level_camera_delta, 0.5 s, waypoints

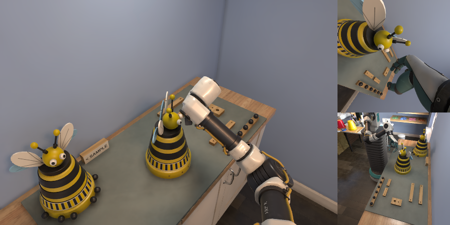R 127 605 756, 51 79 34, -69 14 71, 34, tips 15 22 124, 24 71 125, 6 71 126, -10 41 66, -22 39 59. Base. Camera 928, -1 63 77, 100 1 0

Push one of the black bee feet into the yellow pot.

R583672535530545505501t500500500i500500500m500500500r500500500l500500500 B500500500
